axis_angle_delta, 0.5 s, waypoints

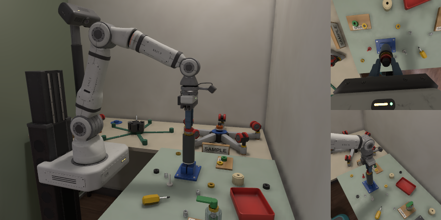R 524 29 213, -1 0 -100, 0 -100 0, 30. Camera 704 -822 465, -30 93 -22, 95 31 -1

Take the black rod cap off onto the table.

position: 0.0 0.0 0.7; gripper: 0.0
